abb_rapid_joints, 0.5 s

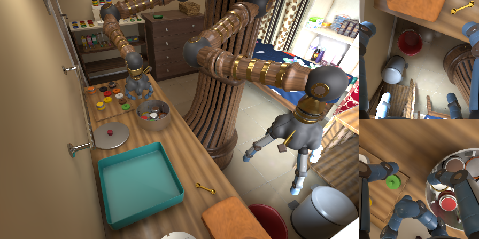R joints 29 79 -106 103 81 -95 19, 565 -110 126, -17 -27 -95, 50 80 -32, 19, tips 0 -65 179, 34 0 179, 0 -26 113, -35 0 179. L joints -2 77 81 95 -78 -100 44, 557 675 283, 0 0 -100, 70 -71 0, 195, tips 0 110 179, 110 0 179, 0 -110 179, -110 0 179. Torso joints 383. Base. Camera 1065 709 798, -53 -52 -67, -71 71 1
T_ROB_R: MoveAbsJ [28.7,78.6,-106.4,102.7,81.0,-94.5,18.8], vmax, fine, tool0;
T_ROB_R: g_MoveTo 19.1;
T_ROB_R: Set_thumb [0.0,-64.5,179.2];
T_ROB_R: Set_index [34.5,0.5,179.0];
T_ROB_R: Set_middle [0.0,-25.8,113.1];
T_ROB_R: Set_ring [-34.8,0.0,178.8];
T_ROB_L: MoveAbsJ [-2.2,76.8,80.9,95.4,-77.5,-100.0,43.7], vmax, fine, tool0;
T_ROB_L: g_MoveTo 195.4;
T_ROB_L: Set_thumb [0.0,109.7,178.9];
T_ROB_L: Set_index [109.8,0.0,178.8];
T_ROB_L: Set_middle [0.0,-109.8,178.8];
T_ROB_L: Set_ring [-109.8,0.0,178.8];
Set_torso [383.1];
Set_base [0.0,0.0,0.0];

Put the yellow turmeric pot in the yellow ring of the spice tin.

T_ROB_R: MoveAbsJ [34.2,83.4,-110.1,99.7,76.1,-90.2,-9.6], vmax, fine, tool0;
T_ROB_R: Set_index [34.3,0.5,179.0];
T_ROB_R: Set_middle [0.0,-25.7,113.1];
T_ROB_R: Set_ring [-34.9,0.0,178.9];
